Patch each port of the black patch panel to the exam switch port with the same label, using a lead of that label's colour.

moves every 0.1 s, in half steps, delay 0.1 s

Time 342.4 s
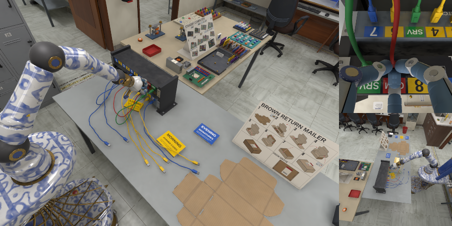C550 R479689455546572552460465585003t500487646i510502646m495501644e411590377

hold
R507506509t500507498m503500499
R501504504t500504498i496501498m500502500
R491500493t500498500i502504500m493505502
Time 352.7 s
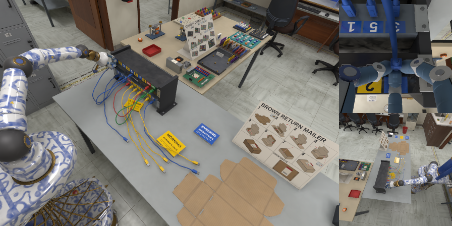C550 R422689510550567555458463583005t500487645i513508645m496502645e353627406

R509500509t501514492i487486490m504496497
Rt501515491i485485488m506495496
Rt501517490i483484486m508494494
Rt501516491i483484487m508494495
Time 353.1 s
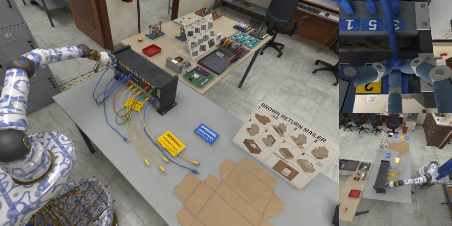C550 R423689511550567555458463583005t500487644i513507645m496501645e355627407

Rt501515491
Rt501512494i487489492m505496497
R502502500t500504498i496496498m502499499
R498502498t500499500i501500500m499500500
R498502498t500499500i501500500m499501500
R497502495t500498500i501500500m498501500
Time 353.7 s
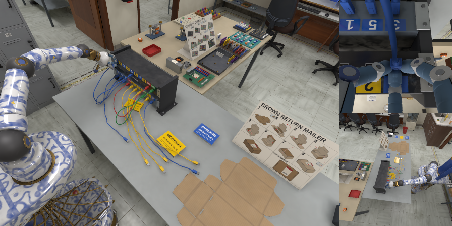C550 R423689511550567555458462583007t500486645i514508645m496502645e354627407

R489500488e480500495
R484500484i501500499e475494491
R482502483m500500499
R486502486t500500499
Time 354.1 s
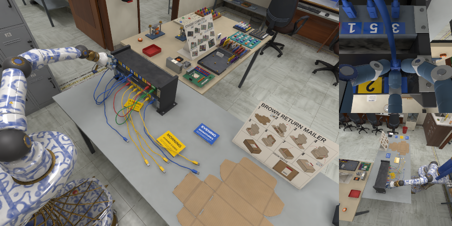C550 R421689509550567556458462583011t500484645i515509646m494503645e351626406

hold
Rt500501499i498499500
Rt500501501i499499501m497502501
Rm495503501
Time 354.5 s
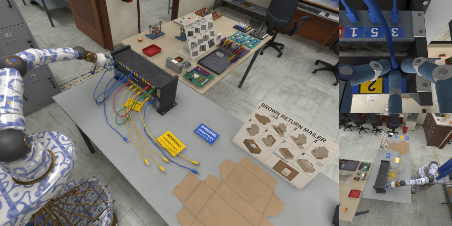C550 R419690507550567555458462583010t500484644i514509645m494503645e349625405

Rt500497503i501501502m497503502
Rt500501502i498499501m498502501
Rt500503501i497498501m499501501
Rt500505500i496497500
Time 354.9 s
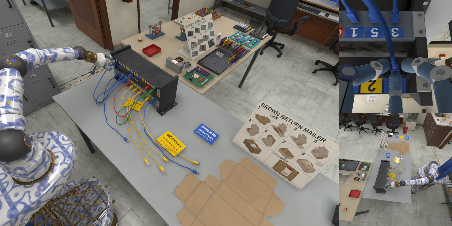C550 R419690507550567555458462583014t500484647i514508647m490506646e349625405

Rt500505500i496497500
Rt500505500i495497500
Rt500499500i495498500
Rt500506496i492496495m507496496
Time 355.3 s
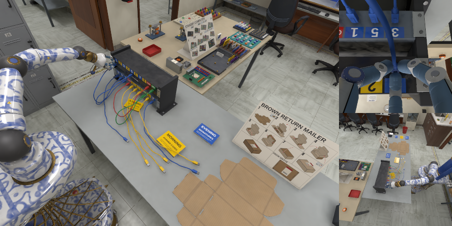C550 R419690507550567555458463583008t500488647i510506647m490506647e349625405

Rt500518489i479488484m521488486
Rt500527483i470482473m530482475
Rt500523486i474484478m524486481
R505502505t500515492i480488485m515491489
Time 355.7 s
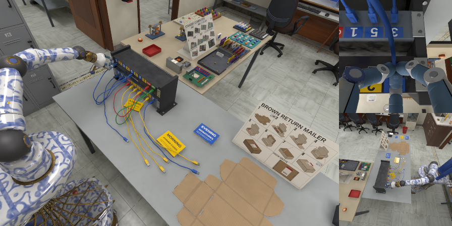C550 R419689507550567556458462583000t500493644i507504645m497502642e349625404

R509502509t500516491i479488484m516490488
R512502514t500499500i498499499m497501502
R516502518t500511494i484491489m511493493
R517502521502500498500t500520487i473486479m521488483
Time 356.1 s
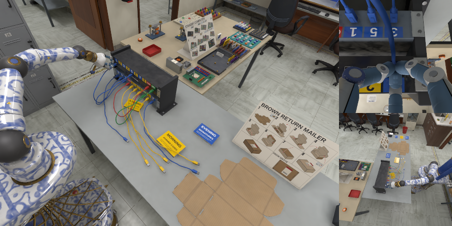C550 R419689508549567555458463583000t500490645i508503645m496502643e350626405

R519504523t500518490i477489484m518490487
Rt500514493i481491488m513493491
Rt500515492i481491487m513493491
Rt500511495i485494492m508496495
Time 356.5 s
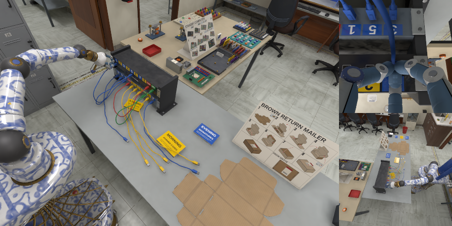C550 R420689509550567555459463583000t500490645i508502645m498501643e351627406

Rt500507497i491497495m503499498
Rt500504499i493499497m501500500
R511506512t500501500i497501499m498502501
R505504505t500495500i503504500m492505502
R495502495t500492501i508507501m488507503
R484498482t500490502
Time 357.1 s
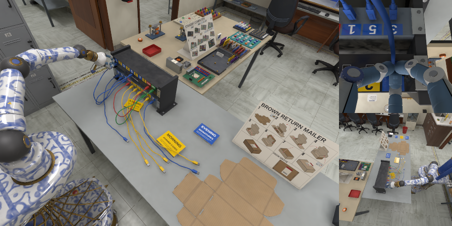C550 R420689509550567555458463583001t500490645i508503645m494503644e350627405

R470484468500504500500t500492502
R461472458500510502500t500497501i503502501
R458462454498518502500
R461456448498524502500t500501500
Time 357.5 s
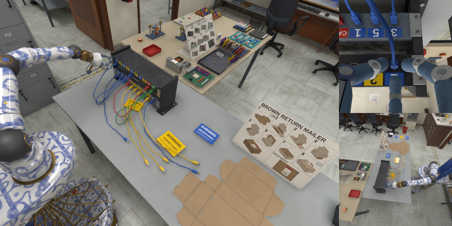C550 R414686503551567554461462584022t500480647i516509646m484509647e343622401

R474462438498528502500e438510469
R494478426498532502500e447512473
R518498414498534502500e457512476
R540514399498538502500
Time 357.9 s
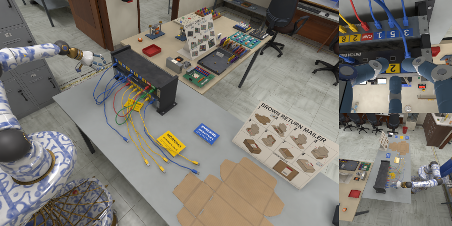C550 R409679489559568542479463590022t500481647i516509647m484509647e330622394

R552522390498540502500
R554526386495540503500
R552528388497540504500e488516496
R552532386497540504500e486520496
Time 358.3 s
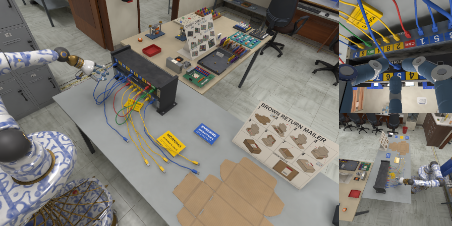C550 R419683466567570524505464593022t500481647i516509647m484509647e324623390

R544534387497536504500e488516496
R536534386497534504500e489510494
R530532383498534502500e489512494
R530532383500534502500e494512499
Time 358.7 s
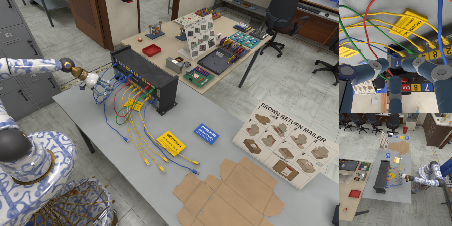C550 R428690441569572506530465589022t500481647i516509647m484509647e322626389

R536536386499536504500e505510509
R542540389499538504500e521514521
R547542391499540504500e532518531
R546538397499538504500e541518536
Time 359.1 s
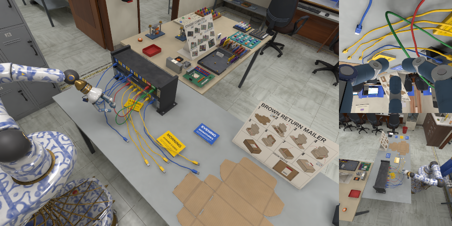C550 R436698415567574488553465578022t500481647i516509647m484509647e323628391

R548542402499538504500e553520542
R546544414499536504500e559524542
R543552439499532504500e559532540
R536556471502528502500e556542536
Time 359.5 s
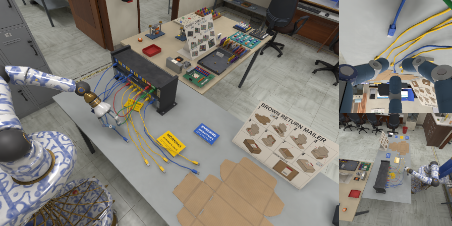C550 R446707394559575470573467560022t500481647i516509647m484509647e334632399

R531554498502522502500e547550529
R522550513502516502500
R516538514500512502500
R511524510500508500500
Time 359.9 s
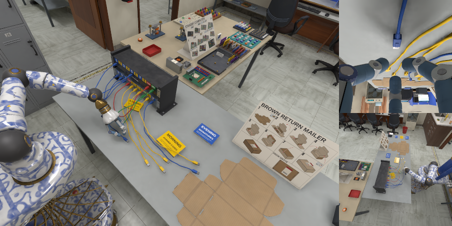C550 R452719391551576461583468546022t500481647i516509647m484509647e344642406

hold
R500502500
R500500500
hold
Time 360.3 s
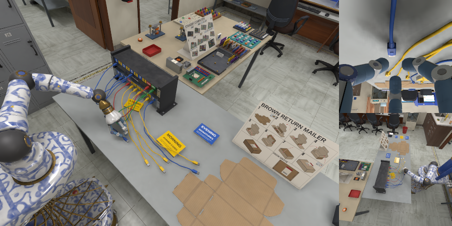C550 R453723392550576459584468543022t500481647i516509647m484509647e347645407

hold
hold
R505506493
R510514485
R510520483
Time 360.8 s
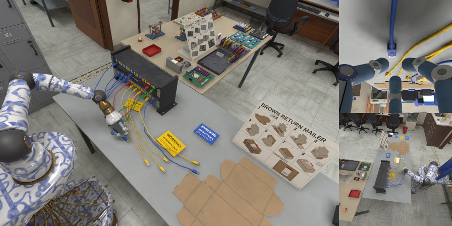C550 R454724391550576459584468543022t500481647i516509647m484509647e347645407

R510524485502500500500
R508526489
R503524494
R500518500
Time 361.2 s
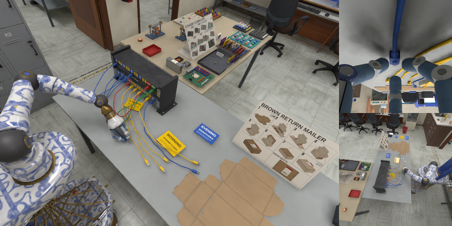C550 R456729388550577460584468543022t500481647i516509647m484509647e351647408

R500512502
hold
Rt500500501i498498500m503499500
Rt500502501i497497500m505498500
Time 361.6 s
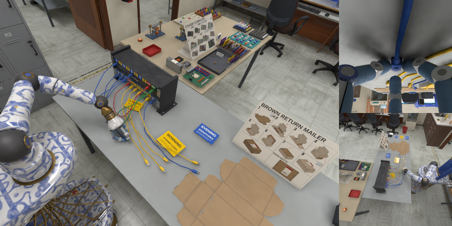C550 R456731389550577460584468543019t500484645i515510646m484509647e351648408

hold
Rt500496501i501499500m505497499
Ri502499500m505497500
Rm504497500
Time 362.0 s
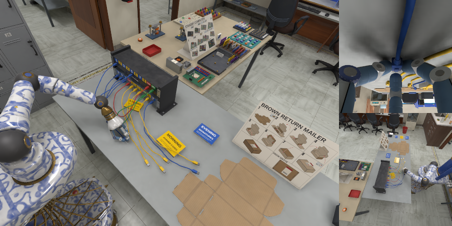C550 R456731389550577460584468543013t500486645i513510647m489507646e351648408

Rm504497500
Rt500496502m505497500
Rt500499501i498497499m504498498
Rt500505498i490492494m511493492
R500502500
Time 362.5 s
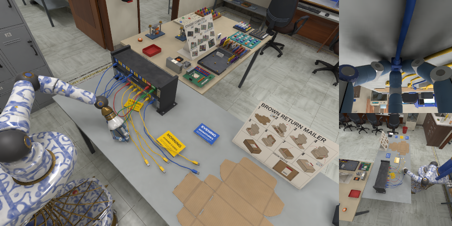C550 R456731389550577460584468543010t500485645i513509646m493504647e351648408

R500494500t500505498m509495494
R500482500t500506497i490493495
R500468500t500508497i490493495
R500462500t500509496i489493494m508496495e494482497
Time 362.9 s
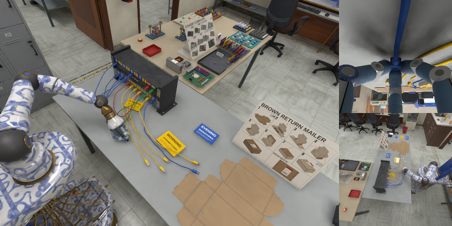C550 R456728389550577460584468543007t500485645i512508645m495502645e351647408

R500466500i488492493m509495495e494486497
R500470500m509495494e496488497
R500480498i489491493
hold
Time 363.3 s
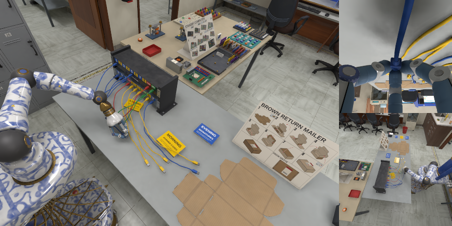C550 R456721389550577460584468543006t500486645i512508645m496502645e349643408

hold
hold
R500486500498496500500t500509495i489491493m508495495
R498468502498488500500
R488448511500476500500
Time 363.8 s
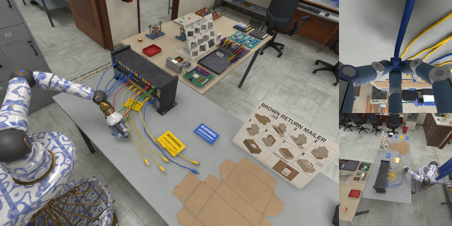C550 R456720389550577460584468544006t500486645i512508645m496502645e349642407

R475434521498466500500
R458430539498458498500e435436457
R447436561498452498500t501511494i487488491m509494494
R448444582496450497500t501513493i485487489m511493492
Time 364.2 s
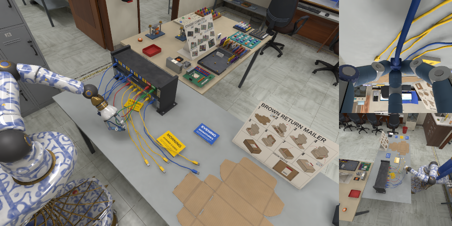C550 R451707394559576473571468563006t500486645i512508645m496502645e339628401

R456448597496450497500t501514492i483486488m513492491
R471454607498454498500t501514492
R483458611500460498500t501514492m512492491e496476485
R487462611500462498500t501513493i486487490m510493493e505480493
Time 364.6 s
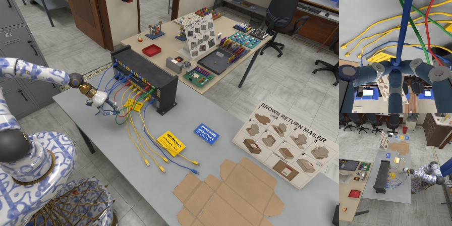C550 R442695415566575495543468585005t500486644i512507645m496502645e330617392

R485460611500458498500t501514492i484486488m512492491e513470492
R477458606500456498500t501514492e516460488
R469458607501454496500t501514492e520456487
R463464608501454496500t501514492m511492492e526456489
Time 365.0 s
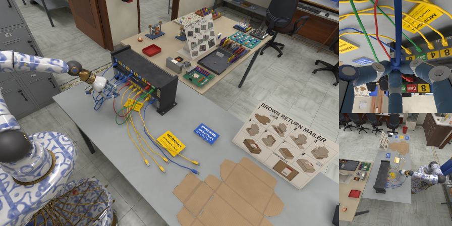C550 R438686440565574515515469594005t500486644i512507645m496502645e332612390

R463472608500452498500e535458495
R463478608502452498500
R465484610502454498500
R476498604502460498500
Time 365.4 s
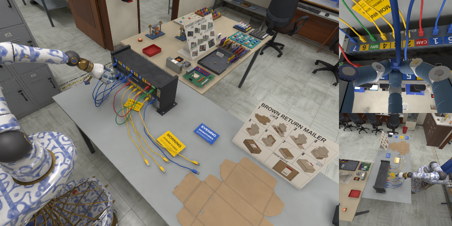C550 R429680464558573536480469593005t500486644i512507645m496502645e339604389

R489510593502466498500
R510526574502478500500t501515492i484485488m510492493
R526536558502490500500
R534538545
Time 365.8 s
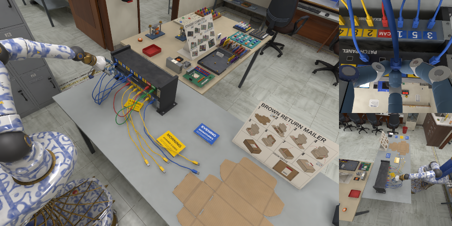C550 R427682484549572549459469586005t500486644i512507645m496502645e350604395

R532530533
R521518521t501515491m509493493
R513508512t501513493i487486490m506495496
R505502505t501511494i489488492m502497498
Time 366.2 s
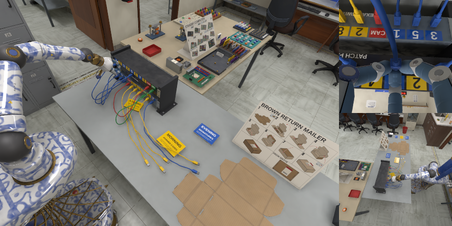C550 R433688492548572550458469585005t500486644i512507645m496502645e357611401

Rt501511494
Rt501511494
Rt501511494
R502500500
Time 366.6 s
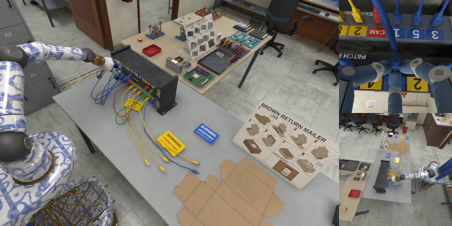C550 R433688493548572550458469585006t500486644i512507645m496502645e358611401

R505502505504498501500
R511504510506498499500
R514504512508500499500
R514504516508500499500
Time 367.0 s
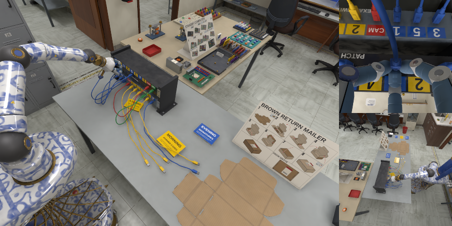C550 R435689494548570553457467584006t500486644i512507645m496502645e360611402

R516502514
R513500512t501512494i489487492m503498498
R509500509
R509500509t501513493i487486490m503497498
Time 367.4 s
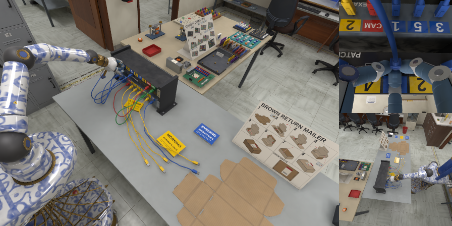C550 R437689497548568555457464583006t500486644i512507645m496502645e363613403

Rt501515491i485485488m506496496
Rt501516491i483484487m507495496
Rt501516491m506495496
Rt501515492
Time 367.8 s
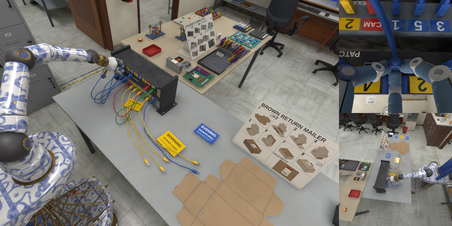C550 R438689498548568555457464583005t500486644i512506645m497501644e364613403

R504502503t501512494i486489491m504496497
R502502500t500504498i495496497m501499499
R500502498t500499500i501500500m499500500
R498502498t500499500i501500500m499501500
R497502495t500498500i501500500m498501500
